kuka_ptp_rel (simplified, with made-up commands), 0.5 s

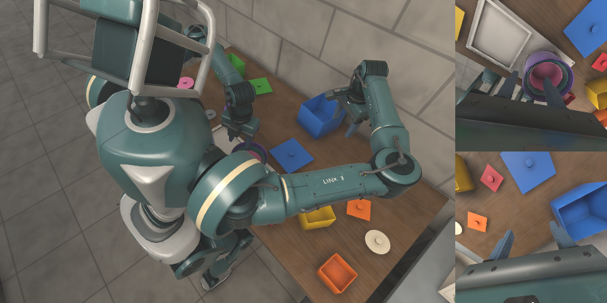R joints 94 38 -90 78 -87 93 -111, 547 -231 176, -1 0 -100, 50 87 -1, 74. L joints 89 9 -88 121 -90 92 -53, 269 -25 152, 0 0 -100, 27 -96 0, 52. Torso joints 377. Base. Camera -92 -361 811, 38 42 -83, 72 -70 -2

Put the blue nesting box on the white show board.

R: PTP_REL {A1 0.05, A2 -0.20, A3 -0.03, A4 -0.07, A5 -0.02, A6 0.07, A7 0.13}
L: PTP_REL {A1 -0.03, A2 0.28, A3 0.03, A4 0.21, A5 -0.03, A6 -0.06, A7 -0.07}
SET_base({forward -1.6, left 15.9, turn_left 3.46})
